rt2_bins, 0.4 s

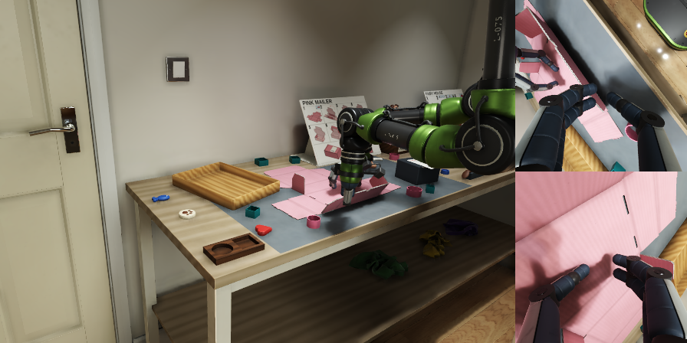R 550 4 831, 20 47 -86, 33 79 51, 33, tips 0 -25 145, 12 25 147, -12 24 147. L 392 144 881, 36 -41 -84, -55 63 -54, 13, tips 0 16 145, 12 -14 146, -12 -14 146. Base. Camera -257 910 1277, 78 -54 -32, -56 -83 3

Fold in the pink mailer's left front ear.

0 128 128 128 128 128 128 152 128 127 129 128 128 128 128 128 128 131 133 105 128 128 128 228 128 128 128 128 128 128 128 128 128 128 128 128
